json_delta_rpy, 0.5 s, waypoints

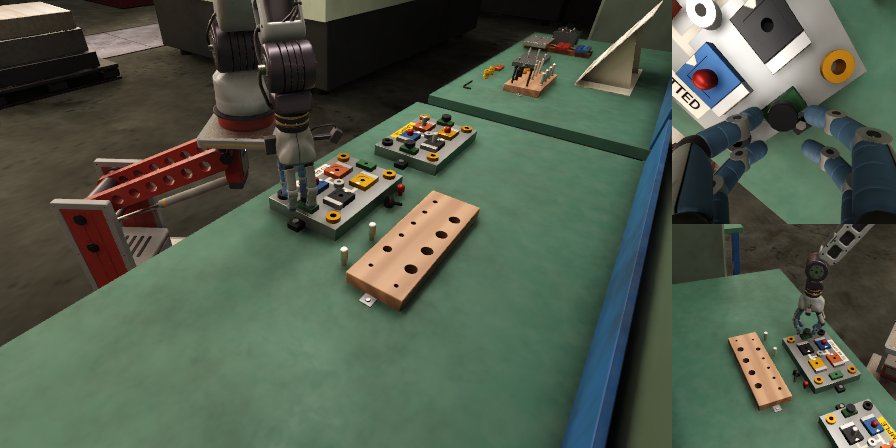R 468 -410 62, 2 1 -100, 30 -95 0, 36, tips 18 -26 146, 18 26 146, -18 25 146, -18 -25 147. Base. Camera 553 -1070 503, -1 79 -61, 100 3 2

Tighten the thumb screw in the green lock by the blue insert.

{"arm": {"position": {"x": 13.6, "y": -12.0, "z": -0.1}, "rotation": {"roll": -0.4, "pitch": 0.7, "yaw": 65.4}, "thumb": {"thumb_x": -0.2, "thumb_y": -0.1, "thumb_z": 0.2}, "index": {"index_x": 0.0, "index_y": -0.2, "index_z": 0.0}, "middle": {"middle_x": 0.0, "middle_y": 0.6, "middle_z": 0.0}, "ring": {"ring_x": 0.0, "ring_y": -0.1, "ring_z": -0.1}}, "base": {"forward": 0.1, "left": 0.0, "turn_left": 0.0}}
